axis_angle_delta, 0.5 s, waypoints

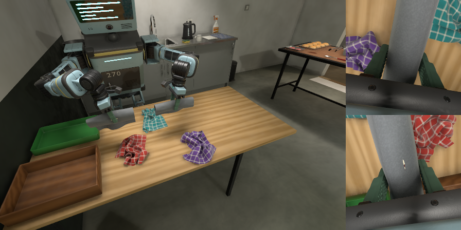R 580 -95 201, 1 21 -98, 100 -1 1, 49. L 585 220 191, -1 -21 -98, -100 0 1, 49. Base. Camera 1303 -36 681, -76 26 -59, 35 94 -4

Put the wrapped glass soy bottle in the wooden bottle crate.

right position: 0.0 -0.1 0.1; rotation: 0.31 -0.83 -0.47 0.1; gripper: 3.9
left position: 0.0 0.0 0.1; gripper: 3.9
base: 0.2 -1.1 0.0
